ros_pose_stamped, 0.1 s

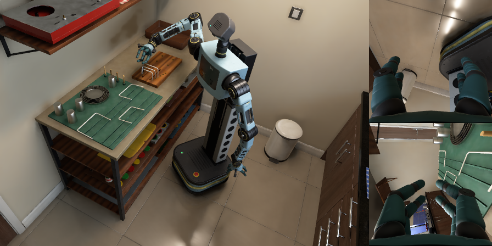R 390 -397 1073, 79 57 -22, -19 -11 -98, 20, tips 19 -18 131, 19 18 131, -19 19 131, -19 -19 132. L -63 329 447, -31 -5 -95, 70 -68 -19, 112, tips 19 66 131, 19 -66 131, -19 -66 131, -19 66 131. Base. Camera 981 1087 2128, -39 -58 -72, -87 48 10
right_pose: {position: {x: 0.3903, y: -0.3973, z: 1.0734}, orientation: {x: -0.692, y: 0.362, z: -0.279, w: 0.559}}
right_gripper: {position: 0.0196}
right_thumb: {thumb_x: 0.0186, thumb_y: -0.0179, thumb_z: 0.1310}
right_index: {index_x: 0.0186, index_y: 0.0179, index_z: 0.1307}
right_middle: {middle_x: -0.0186, middle_y: 0.0186, middle_z: 0.1309}
right_ring: {ring_x: -0.0186, ring_y: -0.0185, ring_z: 0.1316}
left_pose: {position: {x: -0.0627, y: 0.3289, z: 0.4467}, orientation: {x: -0.904, y: -0.396, z: 0.157, w: 0.039}}
left_gripper: {position: 0.1117}
left_thumb: {thumb_x: 0.0186, thumb_y: 0.0661, thumb_z: 0.1310}
left_index: {index_x: 0.0186, index_y: -0.0661, index_z: 0.1310}
left_middle: {middle_x: -0.0186, middle_y: -0.0661, middle_z: 0.1310}
left_ring: {ring_x: -0.0186, ring_y: 0.0661, ring_z: 0.1310}
base: {forward: 0.0000, left: 0.0000, turn_left: 0.000}

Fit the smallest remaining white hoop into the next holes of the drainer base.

right_pose: {position: {x: 0.3902, y: -0.3967, z: 1.0738}, orientation: {x: -0.692, y: 0.362, z: -0.279, w: 0.559}}
right_thumb: {thumb_x: 0.0186, thumb_y: -0.0184, thumb_z: 0.1310}
right_index: {index_x: 0.0186, index_y: 0.0178, index_z: 0.1307}
right_middle: {middle_x: -0.0186, middle_y: 0.0183, middle_z: 0.1308}
right_ring: {ring_x: -0.0186, ring_y: -0.0186, ring_z: 0.1316}
left_pose: {position: {x: -0.0627, y: 0.3291, z: 0.4466}, orientation: {x: -0.904, y: -0.396, z: 0.157, w: 0.038}}
base: {forward: 0.0231, left: 0.0157, turn_left: 0.001}
